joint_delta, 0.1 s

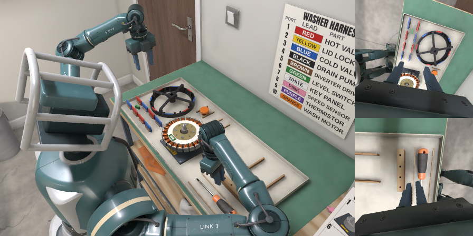R joints 94 39 -86 118 -89 103 -27, 387 -153 94, 4 -17 -98, -96 -27 0, 11. L joints 141 61 -114 91 -65 111 122, 411 369 289, 0 -1 -100, 100 4 0, 52. Torso joints 335. Base. Camera 19 -561 878, 36 65 -67, 83 -55 -7

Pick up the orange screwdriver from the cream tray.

R482553509523511456513535 L477548489541466472489500 B500500500
